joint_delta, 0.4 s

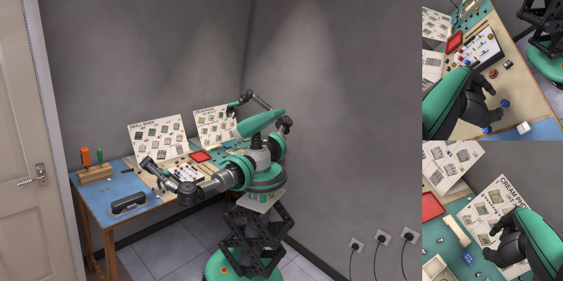R joints 146 78 -97 108 97 -86 22, 472 -331 291, 2 1 -100, 98 18 2, 13, tips 15 28 124, 15 67 126, 7 44 74, -10 40 66, -21 39 59. L joints 84 82 -71 93 124 -88 -83, 440 369 48, 0 0 -100, 7 100 0, 15, tips 15 -25 125, 15 -68 125, 6 -44 74, -10 -40 66, -22 -39 60. Torso joints 191. Base. Camera -560 1319 1065, 52 -72 -45, -78 -62 8

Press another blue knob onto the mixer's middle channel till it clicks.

Rt500501500i500500500m500499500r500500500l500500500 L473503490503496526466501t501500499i500500500m500500499r500500500l501500500 B500500500
